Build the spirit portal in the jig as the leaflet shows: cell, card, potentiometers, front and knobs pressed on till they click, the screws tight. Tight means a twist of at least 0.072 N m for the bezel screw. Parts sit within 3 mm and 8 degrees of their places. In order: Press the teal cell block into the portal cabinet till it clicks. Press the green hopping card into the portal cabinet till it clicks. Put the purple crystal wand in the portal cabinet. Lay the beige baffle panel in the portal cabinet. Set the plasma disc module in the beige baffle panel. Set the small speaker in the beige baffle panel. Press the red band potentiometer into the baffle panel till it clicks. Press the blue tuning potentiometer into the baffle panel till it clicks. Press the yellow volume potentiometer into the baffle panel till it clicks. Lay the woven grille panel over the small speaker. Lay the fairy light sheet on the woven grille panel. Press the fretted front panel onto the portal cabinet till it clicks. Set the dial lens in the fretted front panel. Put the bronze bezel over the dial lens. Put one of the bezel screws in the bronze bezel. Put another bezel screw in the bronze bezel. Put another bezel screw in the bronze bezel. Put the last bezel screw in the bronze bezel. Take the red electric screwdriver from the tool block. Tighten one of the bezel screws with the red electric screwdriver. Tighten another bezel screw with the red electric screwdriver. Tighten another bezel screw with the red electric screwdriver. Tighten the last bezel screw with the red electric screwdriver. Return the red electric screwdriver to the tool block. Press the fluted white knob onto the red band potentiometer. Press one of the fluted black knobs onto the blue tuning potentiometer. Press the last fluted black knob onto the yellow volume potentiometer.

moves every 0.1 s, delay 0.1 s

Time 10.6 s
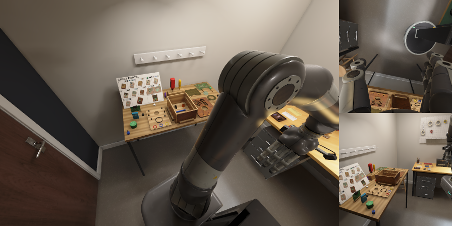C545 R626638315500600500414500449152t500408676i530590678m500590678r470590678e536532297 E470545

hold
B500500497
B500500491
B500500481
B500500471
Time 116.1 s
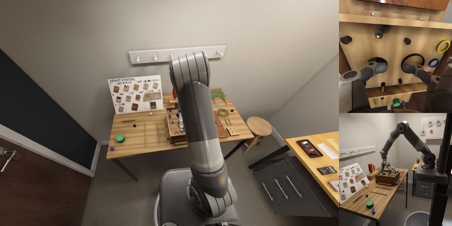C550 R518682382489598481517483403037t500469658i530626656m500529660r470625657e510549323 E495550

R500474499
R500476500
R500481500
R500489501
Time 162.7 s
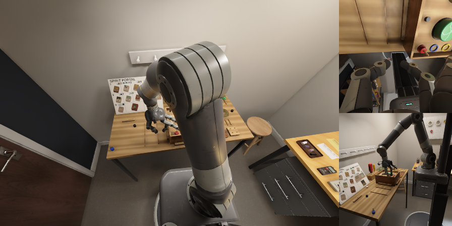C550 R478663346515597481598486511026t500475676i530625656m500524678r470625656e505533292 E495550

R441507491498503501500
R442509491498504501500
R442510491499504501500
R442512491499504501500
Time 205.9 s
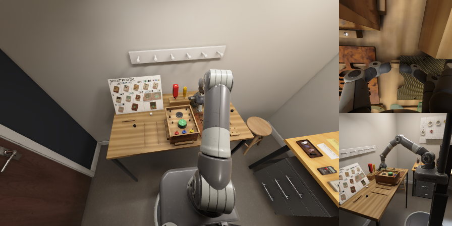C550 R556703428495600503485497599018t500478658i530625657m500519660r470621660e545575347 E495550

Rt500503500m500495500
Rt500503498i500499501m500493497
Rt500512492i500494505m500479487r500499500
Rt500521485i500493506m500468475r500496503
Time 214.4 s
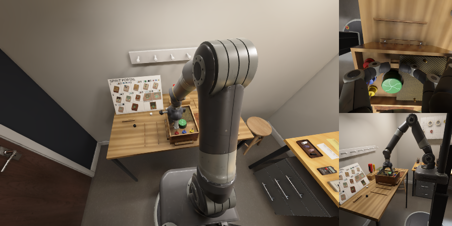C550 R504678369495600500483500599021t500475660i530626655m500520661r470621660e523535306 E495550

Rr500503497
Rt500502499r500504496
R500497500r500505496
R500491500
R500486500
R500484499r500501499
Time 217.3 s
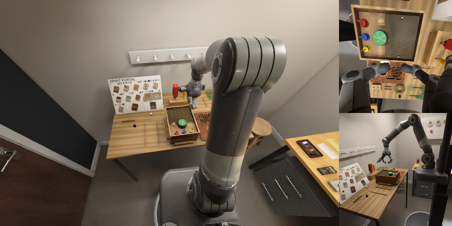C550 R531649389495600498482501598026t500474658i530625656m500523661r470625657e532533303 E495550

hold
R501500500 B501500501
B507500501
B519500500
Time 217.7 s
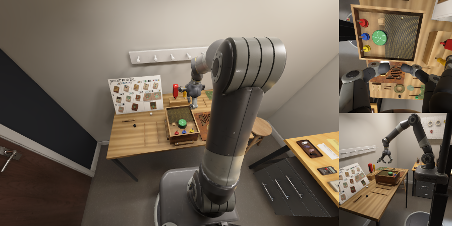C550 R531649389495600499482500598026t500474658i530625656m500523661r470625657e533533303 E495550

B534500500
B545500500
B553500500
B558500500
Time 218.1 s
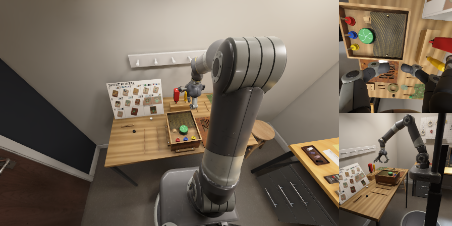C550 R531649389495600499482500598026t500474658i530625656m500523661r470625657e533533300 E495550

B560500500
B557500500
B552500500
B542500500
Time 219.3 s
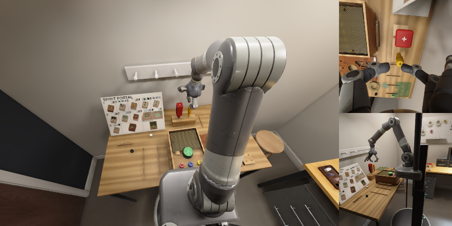C550 R531649389495600499482501598026t500474658i530625656m500523661r470625657e533533303 E495550

hold
hold
R509502500
R519504499
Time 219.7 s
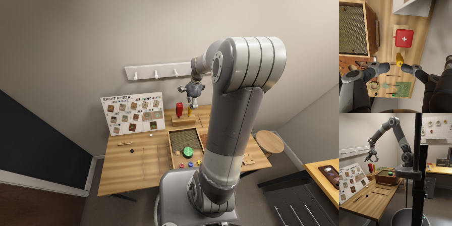C550 R531649389495600499482500598026t500474658i530625656m500524661r470625657e533533303 E495550

R530506498
R537508498
R545510498499499501500
R552511499
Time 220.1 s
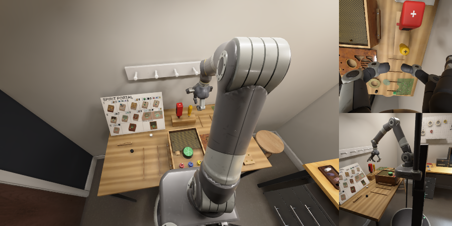C550 R545652389495600498482501598026t500474658i530625656m500523661r470625657e536534304 E495550

R557513500
R558515501499500500500
R558517504
R557518506499499500500
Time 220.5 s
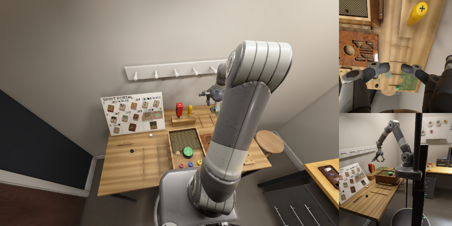C550 R570658389493600497481502598026t500474658i530625656m500523661r470625657e544538311 E495550

R556519508
R556520510
R554521513500500500500
R553523516
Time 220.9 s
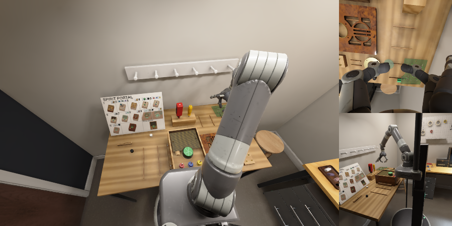C550 R595667393493600495480503598026t500474658i530625656m500523661r470625657e556547321 E495550

R552525518500499499500
R550525519500499499500
R547525520
R543525520500500500500
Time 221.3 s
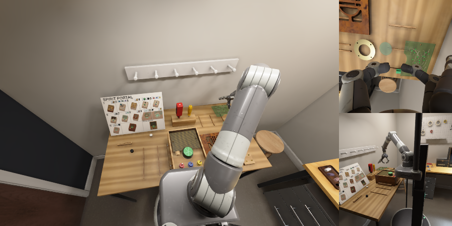C550 R618678401493600494479504598026t500474658i530625656m500523661r470625657e570563331 E495550

R538525518
R531523516
R523521512
R516519509
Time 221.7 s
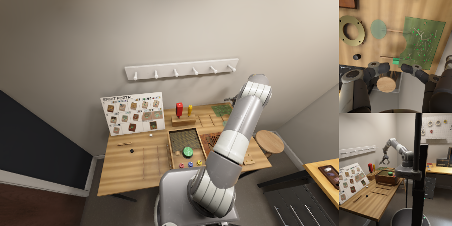C550 R633688408492599493479505598026t500474658i530625656m500524661r470625657e581584339 E495550

R509516506
R504512503
R501506501
R500501501500499500500
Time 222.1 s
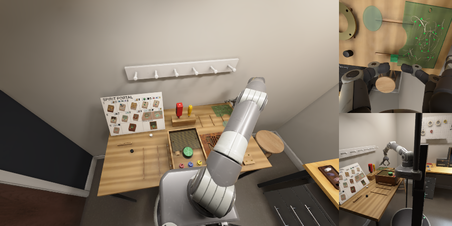C550 R637695410492599494479505598026t500474658i530625656m500524661r470625657e585595341 E495550

hold
R499500500
hold
hold
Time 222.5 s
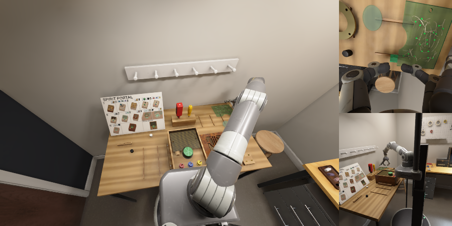C550 R637695410492599493478505597026t500474658i530625656m500524661r470625657e585595341 E495550

hold
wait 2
R499504498500503500500
R498509496501505500500
R498511496501504499500
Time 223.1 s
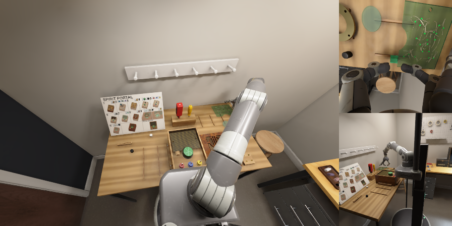C550 R637696410492599494481505598026t500474658i530625656m500524661r470625657e585595341 E495550

R499510496500503499500
R499510498500502500500
R500510499
R500506499
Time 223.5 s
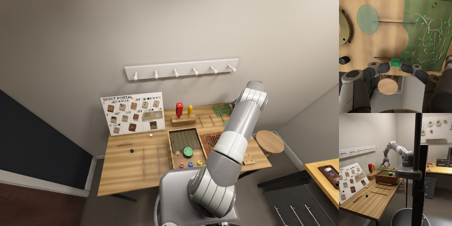C550 R636701409492600495485504599026t500474658i530625656m500524661r470625657e585594341 E495550

hold
hold
hold
hold
hold
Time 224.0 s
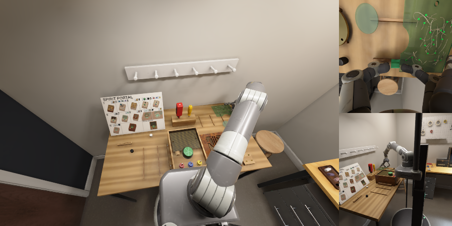C550 R636702409492600495485504599026t500474658i530625656m500523661r470625657e585595341 E495550

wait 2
Rt500506500m500494500
hold
Rt500506500
Rt500504500m500494500
Rm500494500
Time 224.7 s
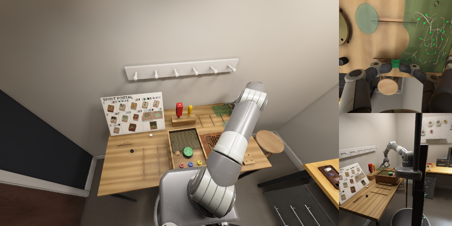C550 R636702409492600495485504599015t500480658i530625656m500518661r470625657e585595341 E495550

Rt500502498i500499501m500493496r500499501
Rt500512492i500494505m500479486r500495504
Rt500520485i500493506m500468474r500493506
Rt500523483i500493506m500464470r500493506
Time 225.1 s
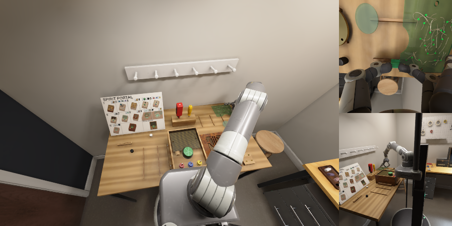C550 R636702409492600495485504599014t500480658i530622659m500517661r470622659e585595341 E495550

Rt500525483i500492506m500462470r500492506
Ri500492506r500492506
Ri500492506r500492506
Rt500525482i500492505r500492505
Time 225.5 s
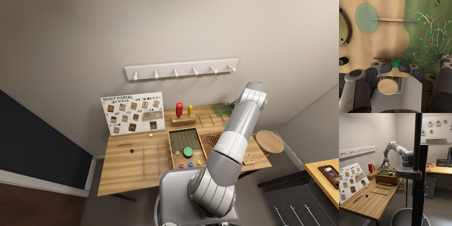C550 R636702409492600495485504599013t500480659i530613666m500517661r470613666e585595341 E495550

Ri500514489r500514488
Rm500462469
Rr500520483
hold
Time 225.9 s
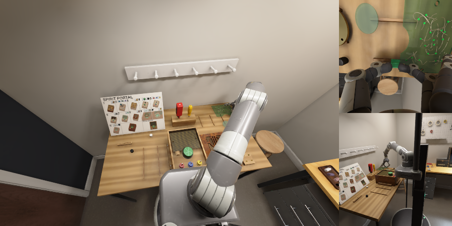C550 R636702409492600495485504599013t500480659i530623658m500517661r470623658e585595341 E495550

Ri500502498r500503498
Rr500498502
hold
hold
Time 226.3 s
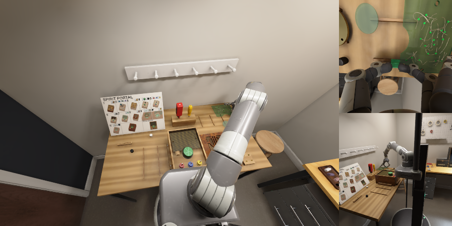C550 R636702409492600495485504599013t500480659i530625657m500517661r470627655e585595341 E495550

hold
hold
R500493500
R500486500
R500479500
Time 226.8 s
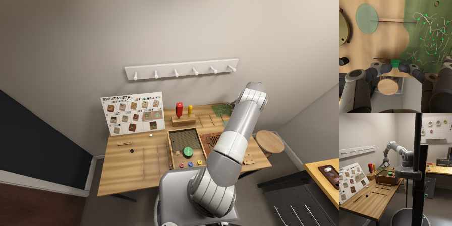C550 R636701409492600495485504599013t500480659i530625657m500517661r470624658e585594340 E495550

R500477500
R500478500
R500483500
R500491500
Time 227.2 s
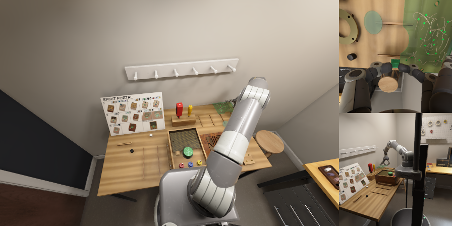C550 R636692409493600495485504599013t500480659i530625657m500517661r470624658e584589339 E495550

R500497500
hold
hold
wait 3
R499490500
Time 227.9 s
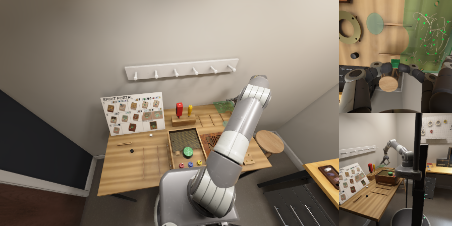C550 R636689409492600495485504599013t500480659i530625657m500517661r470624658e583588339 E495550

R499481500
R500484500
R500496500
R500508500
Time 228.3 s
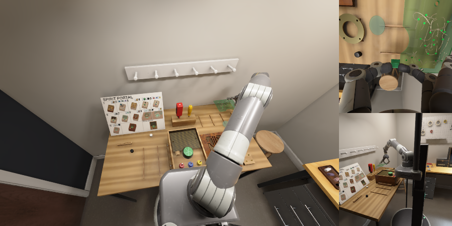C550 R636684409493600495485504599013t500480659i530625657m500517661r470624658e583586338 E495550

R500515500
R500511500
hold
hold
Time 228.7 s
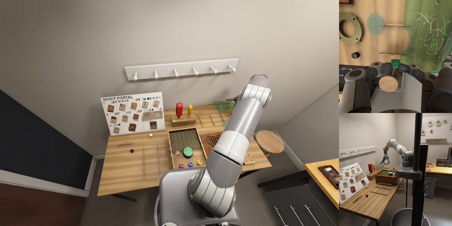C550 R636688409492600495485504599013t500480659i530625657m500517661r470624658e583588339 E495550

hold
B496500500
B486500500
B471500500
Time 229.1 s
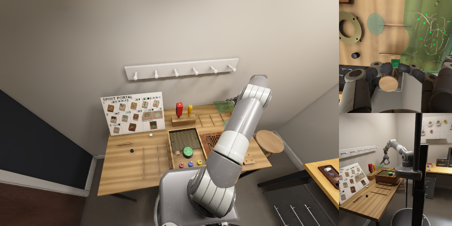C550 R636689408492600494485504599013t500480659i530625657m500517661r470624658e583588339 E495550

B458500500
B448500500
B444500500
B443500501
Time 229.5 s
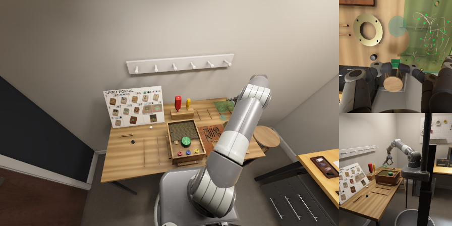C550 R636688409492600494485504599013t500480659i530625657m500517661r470624658e583588342 E495550

B449500501
B457500500
B469500500
B484500500
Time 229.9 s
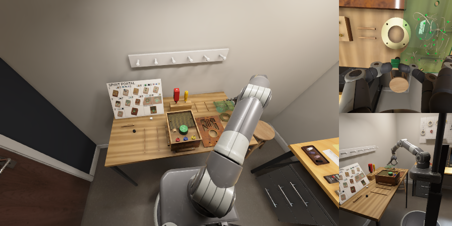C550 R636688409492600495485504599013t500480659i530625657m500517661r470624658e583588341 E495550

hold
hold
hold
hold
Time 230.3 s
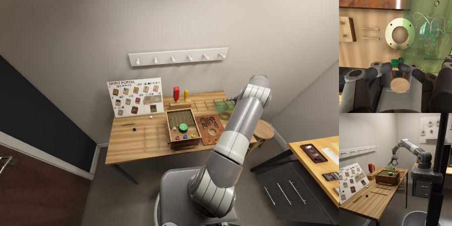C550 R636689409492600495485504599013t500480659i530625657m500517661r470624658e583588338 E495550

hold
hold
hold
hold
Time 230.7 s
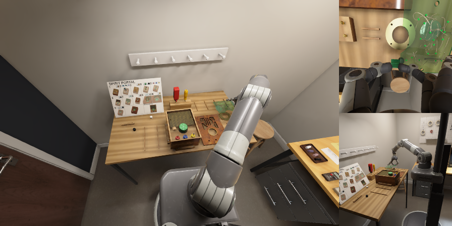C550 R636688409492600495485504599013t500480659i530625657m500517661r470624658e583588339 E495550

R491496496
R482492492501500501500
R472487488501500502500
R465485484501500503500
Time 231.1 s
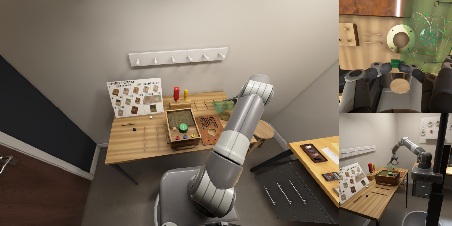C550 R631686406492600495485503599013t500480659i530625657m500517661r470624658e581582337 E495550

R457482481501500503500
R451480478502501504500
R447479477502501504500
R446479475501500504500
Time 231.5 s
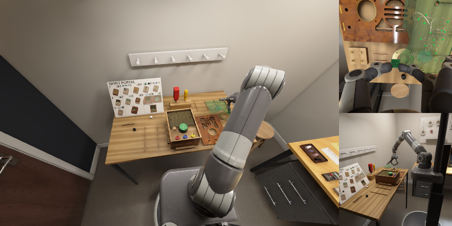C550 R611679398487599498486500599013t500480659i530625657m500517661r470624658e572563330 E495550

R444481476500500503500
R444483476500500503500
R444485476501500502500
R445487476
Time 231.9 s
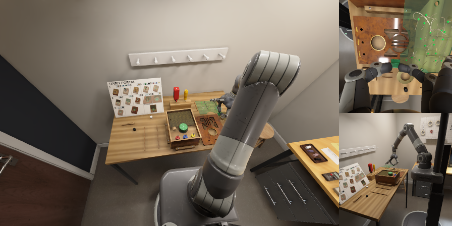C550 R587671387484599500486497599013t500480659i530625657m500517661r470624658e561546318 E495550

R443489476
R442492476500500500500
R443495476500499498500
R445497477499499498500
